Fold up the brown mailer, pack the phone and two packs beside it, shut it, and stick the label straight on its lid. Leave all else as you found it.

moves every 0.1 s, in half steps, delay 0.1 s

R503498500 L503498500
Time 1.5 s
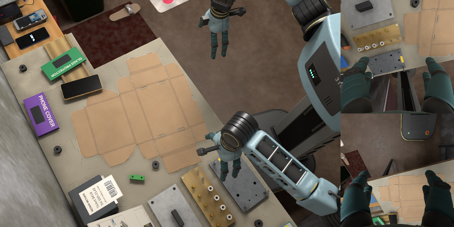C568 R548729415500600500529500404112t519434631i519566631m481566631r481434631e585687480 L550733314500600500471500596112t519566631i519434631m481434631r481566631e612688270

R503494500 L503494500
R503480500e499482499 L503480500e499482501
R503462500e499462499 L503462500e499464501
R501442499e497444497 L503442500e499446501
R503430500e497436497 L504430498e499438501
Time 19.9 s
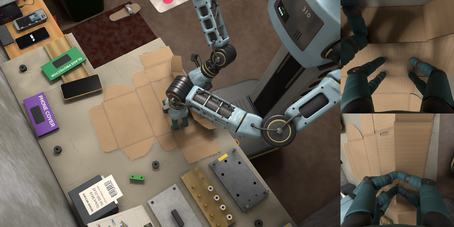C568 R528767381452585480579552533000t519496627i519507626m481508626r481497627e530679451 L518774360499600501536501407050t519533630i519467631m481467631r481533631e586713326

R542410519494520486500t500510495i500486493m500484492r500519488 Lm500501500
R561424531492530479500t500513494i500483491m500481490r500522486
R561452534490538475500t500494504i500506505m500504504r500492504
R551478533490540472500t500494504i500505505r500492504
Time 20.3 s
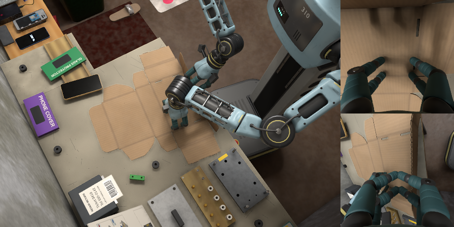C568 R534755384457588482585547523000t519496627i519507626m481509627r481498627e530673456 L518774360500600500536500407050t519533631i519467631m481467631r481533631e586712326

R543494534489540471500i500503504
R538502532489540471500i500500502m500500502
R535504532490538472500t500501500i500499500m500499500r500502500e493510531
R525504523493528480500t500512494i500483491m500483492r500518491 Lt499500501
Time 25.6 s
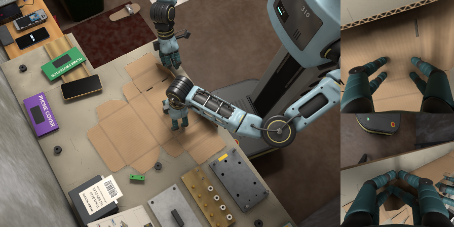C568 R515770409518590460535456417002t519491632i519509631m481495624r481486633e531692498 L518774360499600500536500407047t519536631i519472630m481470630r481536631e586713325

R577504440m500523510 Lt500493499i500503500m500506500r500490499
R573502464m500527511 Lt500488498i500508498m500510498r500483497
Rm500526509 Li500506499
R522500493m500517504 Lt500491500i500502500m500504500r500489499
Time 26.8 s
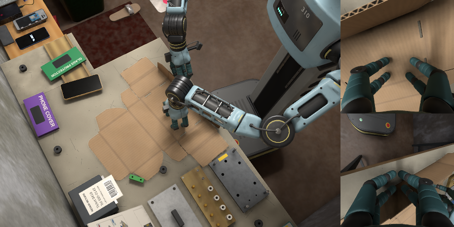C568 R524770400518590460535456417002t519491632i519509631m481515633r481490631e529692491 L519774360500600499536499407040t518533630i519477629m481477629r481527630e586712326

R394484560m500494498 Lm500492502r500504501
R390486564498502496500m500495498e505498518 Lr500504501
R385490557498502490500m500496498e498508496
R376496541499502483500e490518458
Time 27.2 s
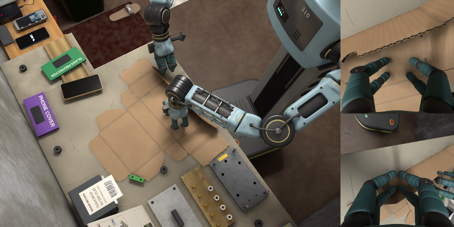C568 R509768408519589459535455418002t519491632i519509631m481510631r481490631e530693494 L519774360500600499536499407041t518533630i519476629m481476629r481528630e586712326

R371502526498502476500
R399504513498502479500 Lm500493501
R439504504
Rm500501500 Li500495501
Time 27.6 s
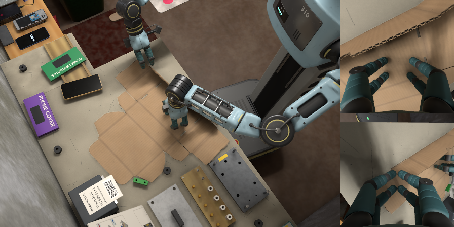C568 R490768413529586458529451418002t519491632i519509631m481508630r481491631e528696486 L518774360500600499536499407042t518532631i519473630m481474630r481529630e586712326

R493500499500500500500m500502501
hold
Ri500501501
hold
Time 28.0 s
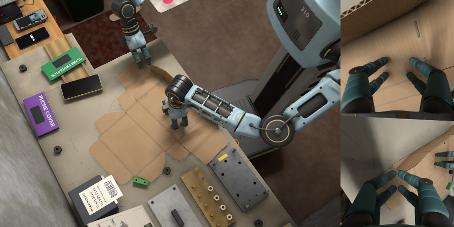C568 R489768413530586458528450418002t519491632i519509631m481509631r481491631e528697483 L518774360500600499536499407042t518532630i519473630m481473630r481529630e586712326

R506500508
R516500536
R533500565i500502501 L506514500
R556500587i500501500 L506494500
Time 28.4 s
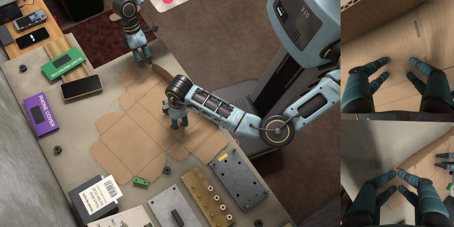C568 R490768415529586458528450418002t519491632i519509631m481509631r481491631e528697485 L518774360500600499536499407042t518531630i519473630m481473630r481529630e586712326

R577500587e538480616 L507480501501498501500
R590500574496500502500e545480611 L512478508501492501500
R597500554494500503500 L518480513501486501500t500502500i500496501m500497501r500503500
R598504532492500506500 L521488516501482501500t500510501i500489502m500490502r500511501
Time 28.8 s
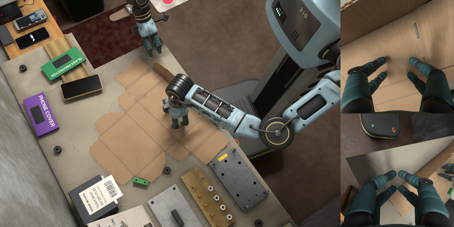C568 R500768428528586457528450418003t519491632i519510631m481509631r481491631e533695502 L519772361500600499538499407047t518532631i519469631m481469631r481531631e587712324

R594506516490500508500 L519496515500482500500t500520501i500479501m500479501r500521501
R589508506489500509500 L515500514500482500500t500523500i500476500m500476500r500524500
R588508502489500509500 L515502514500482500500
R588506502488502508500 L515502514500484500500
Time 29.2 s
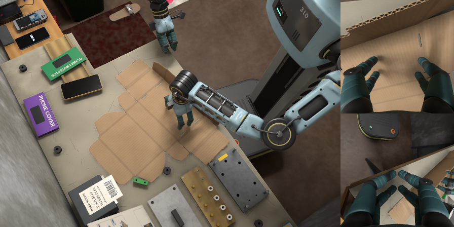C568 R514769431524585453531447421003t519491632i519510631m481509631r481491631e541693515 L522771363500600500547500411090t518554632i519448632m481448632r481552632e587713324

R591506502488502508500 L518500513500484500500i500496499m500496499
R591506502488502508500 L518500513500484500500
R589508500489500509500 L516500515500484500500
R588508502489500509500 L515502514500484500500
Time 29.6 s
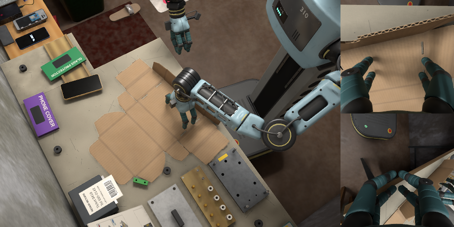C568 R528770432520583447532444424003t519491632i519510631m481509631r481491631e547693522 L524772366500600499554500416100t518558632i519442631m481442631r481557631e588714324

R578506501489500509500 L515502514500484500500
R554504500 L516502512500484500500
L516502512500482500500
L516502512501482501500
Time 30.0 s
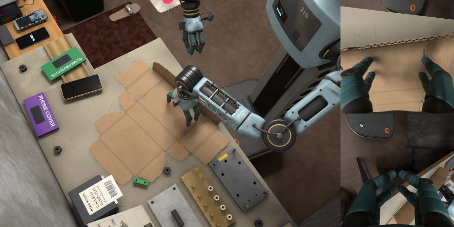C568 R539771432516581443535442427003t519491632i519510631m481509631r481491631e553693528 L526772368500600499561499421100t518558632i519442631m481442631r481558631e588715324

L515502514501484501500
L516502515500484500500
L515506514500486500500
L512520508
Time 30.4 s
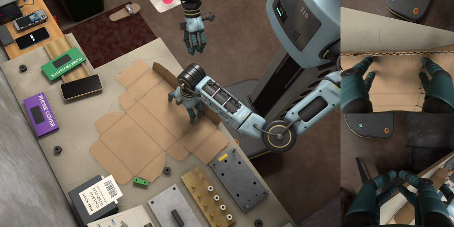C568 R539771432516581443535441427003t519491632i519510631m481509631r481491631e554693528 L528772370500600499568500427100t518558632i519442631m481442631r481558631e589716324

L506528503
L503524500
L504514501
L507514504500506500500
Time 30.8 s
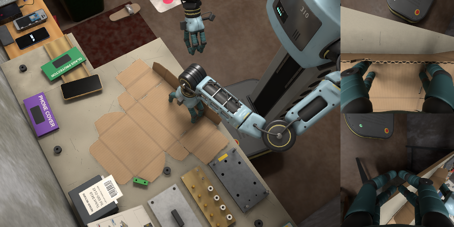C568 R539771432516580443535441427003t519491632i519510631m481509631r481491631e554693528 L529775371500600499571500429100t518559631i519442631m481442631r481558631e590717325

L512512508500512500500
L516512515500520500500t501499500
L522512517500526500500
L526512519500532500500
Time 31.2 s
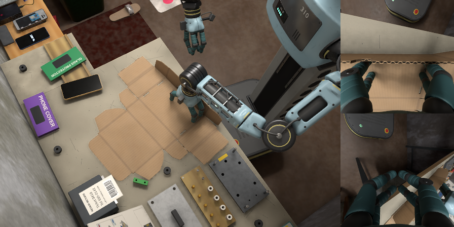C568 R539771432516581443535441427003t519491632i519510631m481509631r481491631e554693528 L530775372500600500566500425101t518558631i519442631m481442631r481558631e590717325

L530512517500536500500
L533512514500538500500
L534512510500538500500
L534512504501536499500i500501501
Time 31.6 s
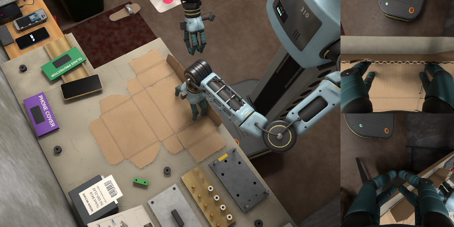C568 R539771432516580443535441427003t519491632i519510631m481509631r481491631e554693528 L533775375499600499551500414101t519558631i519441631m481442631r481558631e590717324

L531512501501530499500
Le507496490
L515512498500510500500
L508512497
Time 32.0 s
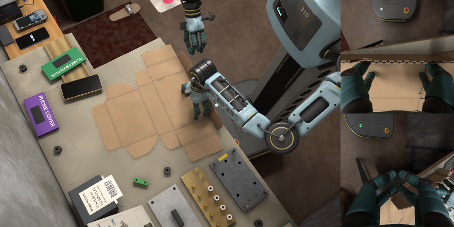C568 R539771432516580443535441427003t519491632i519510631m481509631r481491631e554693528 L537775376500600500539500408101t519558631i519441631m481442631r481558631e592717322

Li500502501
hold
Li500503501m500501501
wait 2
R504500496 Lr500501500
Li500504501
